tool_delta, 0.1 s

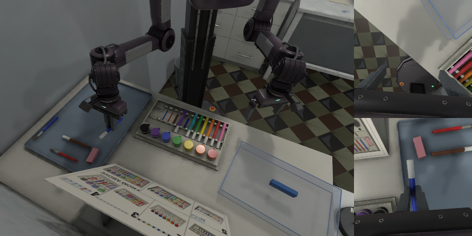R -227 588 374, -12 96 -23, -90 -1 43, 11. L 336 572 429, 0 100 0, -98 0 -22, 110. Base. Camera 670, 2 82 58, 100 -2 0

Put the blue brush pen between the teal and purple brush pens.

R488437497507499500489 L500500500500500500500 B500500500
